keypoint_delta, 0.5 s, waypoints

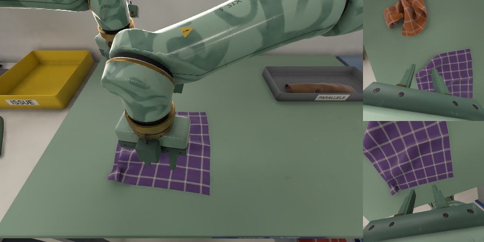R -43 318 175, 1 100 1, 99 -1 -16, 42. L -127 271 399, 2 98 21, 90 8 -43, 42. Base. Head 0 48. Camera 1280, 0 74 67, 100 0 0

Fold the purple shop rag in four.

R470529503500499494501499505 L570532504503494530499504483 B500500500 E500499
